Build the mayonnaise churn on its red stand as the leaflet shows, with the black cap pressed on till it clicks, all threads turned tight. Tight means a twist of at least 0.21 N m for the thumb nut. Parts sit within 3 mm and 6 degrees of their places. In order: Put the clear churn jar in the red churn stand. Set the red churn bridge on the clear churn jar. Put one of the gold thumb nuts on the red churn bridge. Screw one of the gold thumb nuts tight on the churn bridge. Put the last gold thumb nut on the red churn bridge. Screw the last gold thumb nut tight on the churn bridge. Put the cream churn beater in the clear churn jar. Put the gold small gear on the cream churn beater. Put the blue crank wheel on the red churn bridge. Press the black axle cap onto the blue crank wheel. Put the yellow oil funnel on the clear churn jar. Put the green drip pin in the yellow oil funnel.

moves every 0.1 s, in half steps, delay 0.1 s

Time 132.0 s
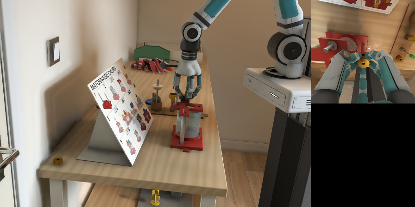C520 R537608579500600500591500542024t500480647i519494647m512517647r488516647l482494646e606470581

R502496501500534500500t500500499i500501500m500500501r499500500l500501500
Rt500499500i500500499m500500499l499500500
R501496503500498500500i500500499m500500499r499500499
R501496503500468500500t500499499i500500499m500501499r500500499l500499499
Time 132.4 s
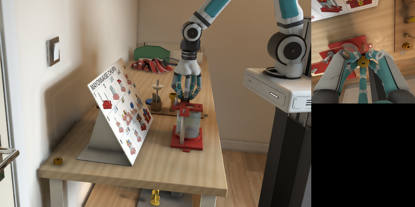C520 R537608579500600500596500528028t500478647i521494647m513518647r487517647l480494647e606470581

R502498501500426500500t500498499i502499499m501501499r500501499l499499499
R502498501500400500500t500495500i505498500m503504500r498504500l495498500
R503498502500394500500t500494500i506498500m503504500r497506500l493498500
R503498502500394500500t500496500i504498500r498504500l495499500
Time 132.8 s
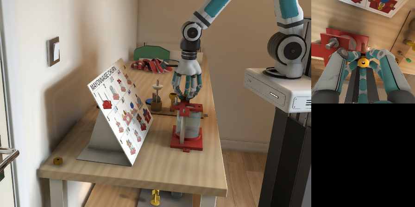C520 R537607579500600500560500580036t500474647i525492647m515521647r485521647l476492646e606470581

R502500501500394500500
R501500503500394500500
R501500503498394499500
R502498501498394499500
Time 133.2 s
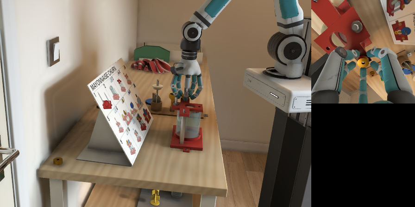C520 R537608579500600500486500599040t500472647i527491646m516522647r484523646l473492646e606470581

R502498501500394500500
R502498501500394500500
R501498503500394500500
R501500503500394500500
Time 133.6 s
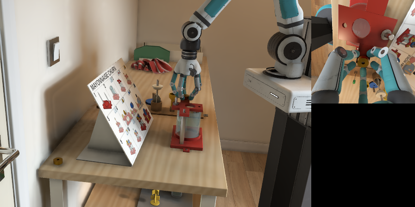C520 R537607579500600500426500567040t500472647i527491646m516523647r484523646l473492646e606470581

R502500501500392500500
R502498501500392500500
R502498501500394500500
R501498503500394500500
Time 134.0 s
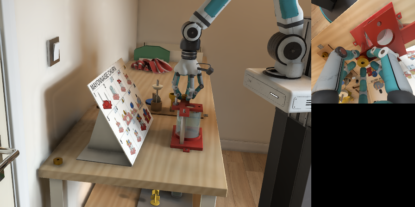C520 R537608579500600500401500485040t500472647i527491646m516523647r484523646l473492646e606470581

R502500501500394500500
R502498501500394500500
R502498501500394500500
R501498503500394500500
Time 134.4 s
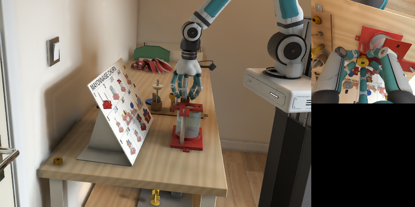C520 R537607579500600500441500419040t500472647i527491646m516523647r484523646l473492646e606470581

R501500503500394500500
R502500501500394500500
R502498501500394500500
R502498501500394500500
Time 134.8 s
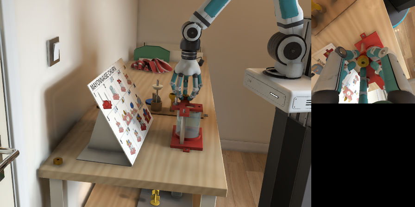C520 R537608579500600500516500401040t500472647i527491646m516523647r484523646l473492646e606470581

R501498503500394500500
R502498501500394500500
R502498501500394500500
R502500501500394500500
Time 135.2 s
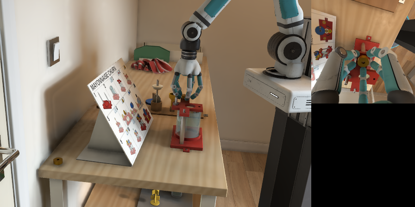C520 R537607579500600500581500441040t500472647i527491646m516523647r484523646l473492646e606470581

R501500503500410500500t500503500i498501500m498497500r501498500l502500500
R501500503500450500500t500507500i495502500m496494500r503495500l505501500
Rt500509500i492503500m494492499r505492500l508503500
R502500501t500505500i490503500m496495499r506492500l510503500
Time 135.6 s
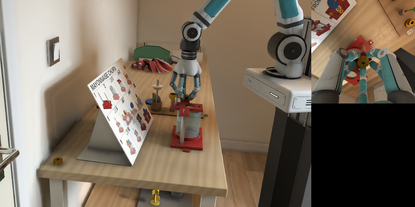C520 R537608579500600501598500479032t500477647i524492647m514519647r486520647l476492646e606470581

Rt500503500i495502500m499499500r503496500l504502500
Rt500503499i498501499m498498499r502498499
Rt500508496i491503494m493491495r506492494l507502495
Rt500513493i483505490m489485490r511485490l515505491
Rt500519489i476508484m484479484r515479484l523507485
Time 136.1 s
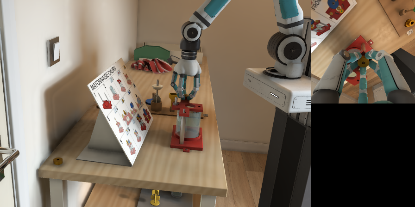C520 R537608579500600501598500479025t500480647i520494647m513517647r488516647l481494646e606470581

R502498501499516502500i475508484m484478483r516479483
R502498501499556502500m484479484r516479484l522507486
R502498501500590500500
R502498501498604499500r516480485
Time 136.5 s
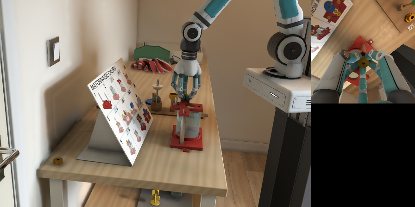C520 R537608579500600500589500454023t500481646i519494646m513516646r488515646l482494646e606470581

R502498501500606500500
R502498501500606500500
R502498501500606500500
R502498501500606500500
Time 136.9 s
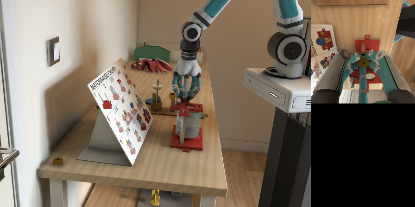C520 R537608579500600500530500405023t500481646i519494646m513516646r488515646l482494646e606470581

R502498501500606500500
R502498501499606502500
R503498499499606502500
R503498499500606500500
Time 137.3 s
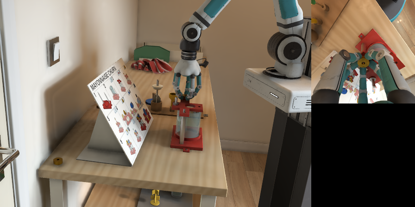C520 R537608579500600500454500411023t500481647i519494646m513516646r488515646l482494646e606470581

R502498501500606500500
R500498500500606500500
R501498498500606500500
R500498500500598500500
